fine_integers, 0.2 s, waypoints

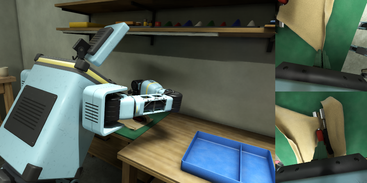R 502 -93 43, 1 7 -100, 100 -9 1, 0. L 392 65 31, -1 -5 -100, -100 6 0, 2. Base. Camera -428 -712 513, 81 53 -27, 56 -83 5
50212,-9328,4319,-22857,-20879,-882,0,39222,6494,3056,21324,-22536,483,200,0,0,0

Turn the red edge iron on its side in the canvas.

50157,-9022,4020,-22912,-20931,-812,0,39215,6486,3057,21323,-22535,478,506,0,-4,5
